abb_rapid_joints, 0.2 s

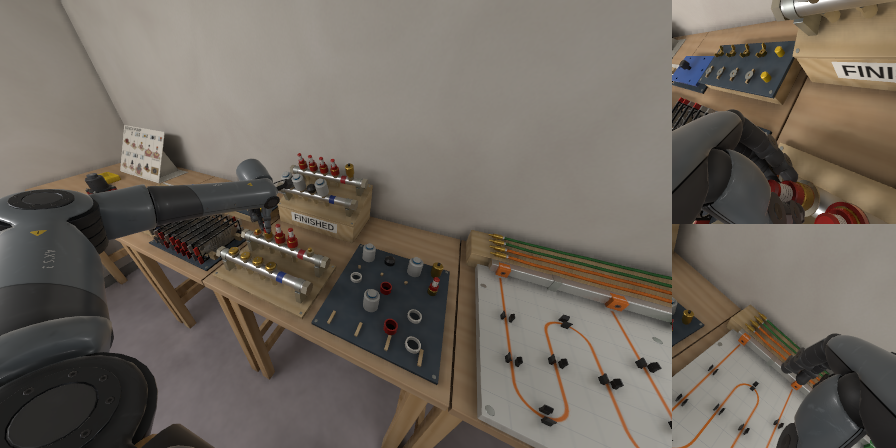R joints 74 138 -42 134 121 -68 27, 401 -365 403, -1 0 -100, 100 0 -1, 96, tips 17 -13 122, 29 106 123, 6 107 125, -18 107 121. L joints 68 86 -78 93 72 -70 81, 610 479 129, -13 -15 -98, -59 -78 20, 16, tips 16 -29 124, 25 -62 125, 6 -61 124, -13 -41 61. Torso joints 668. Base. Head 22 36. Camera 131 33 579, 75 30 -58, 37 -93 0
T_ROB_R: MoveAbsJ [74.4,138.5,-42.4,134.0,121.1,-67.7,26.7], vmax, fine, tool0;
T_ROB_R: g_MoveTo 96.0;
T_ROB_R: Set_thumb [16.9,-12.7,121.9];
T_ROB_R: Set_index [29.1,106.0,123.5];
T_ROB_R: Set_middle [5.6,107.0,124.6];
T_ROB_R: Set_ring [-18.0,106.8,121.1];
T_ROB_L: MoveAbsJ [67.8,85.7,-77.9,92.9,71.7,-70.1,81.3], vmax, fine, tool0;
T_ROB_L: g_MoveTo 16.1;
T_ROB_L: Set_thumb [16.1,-28.9,123.9];
T_ROB_L: Set_index [24.8,-61.9,125.0];
T_ROB_L: Set_middle [5.6,-61.1,123.8];
T_ROB_L: Set_ring [-13.3,-40.7,60.7];
Set_torso [667.9];
Set_base [0.0,0.0,0.0];
Set_head [22.0,35.6];

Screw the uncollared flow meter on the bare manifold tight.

T_ROB_R: MoveAbsJ [74.3,138.3,-42.2,133.8,121.1,-67.9,26.8], vmax, fine, tool0;
T_ROB_L: MoveAbsJ [67.8,88.9,-78.5,92.8,79.3,-57.6,50.7], vmax, fine, tool0;
T_ROB_L: g_MoveTo 1.4;
T_ROB_L: Set_thumb [19.1,-49.9,116.9];
T_ROB_L: Set_index [23.9,-50.5,121.4];
T_ROB_L: Set_middle [5.6,-53.5,120.7];
T_ROB_L: Set_ring [-13.3,-41.7,57.7];
Set_torso [667.0];
